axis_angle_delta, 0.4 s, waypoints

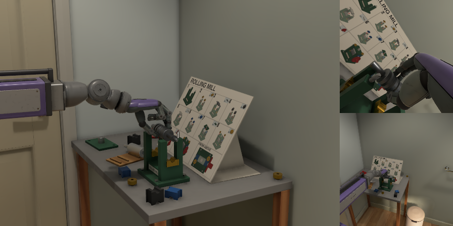R 738 8 157, 45 -22 -87, 89 9 44, 31, tips 15 26 123, 24 73 123, 7 72 124, -8 29 64, -17 31 56. Base. Camera 265 -1266 555, 36 90 -25, 93 -37 -1

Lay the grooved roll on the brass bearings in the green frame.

position: -0.1 0.1 -3.7; rotation: -1.00 -0.08 -0.01 0.8; gripper: 1.6; thumb: 0.1 3.1 -1.3; index: -0.1 -0.7 -0.1; middle: -0.2 -2.3 -1.0; ring: 0.0 0.0 -0.1; little: 0.0 0.0 0.1
